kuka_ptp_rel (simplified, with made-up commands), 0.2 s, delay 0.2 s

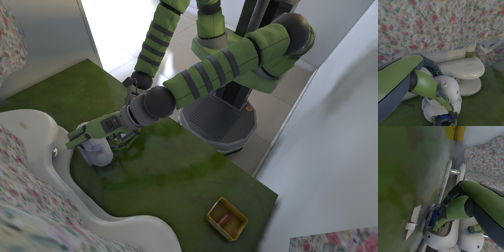R joints -31 62 -34 94 -25 -42 -51, 850 -70 44, 89 -21 -41, 23 97 -1, 19, tips 16 14 147, 15 61 143, 6 35 72. L joints -10 62 9 59 14 12 -11, 882 -73 140, 14 -56 -82, -96 12 -24, 74, tips 17 -2 147, 23 -89 144, 6 -93 144. Torso joints 360. Camera 975 293 644, -50 -28 -82, -61 78 11

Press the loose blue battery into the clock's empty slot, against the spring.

R: PTP_REL {A1 0.09, A2 0.18, A3 0.33, A4 -0.50, A5 -0.17, A6 0.21, A7 0.33}
R: GRIP(4.0)
R: SET_thumb({thumb_x -0.1, thumb_y -1.0, thumb_z -0.2})
R: SET_middle({middle_x 0.4, middle_y -0.3, middle_z 1.0})
L: PTP_REL {A1 1.16, A2 1.08, A3 1.42, A4 0.76, A5 -0.24, A6 -1.63, A7 -1.26}
L: GRIP(59.1)
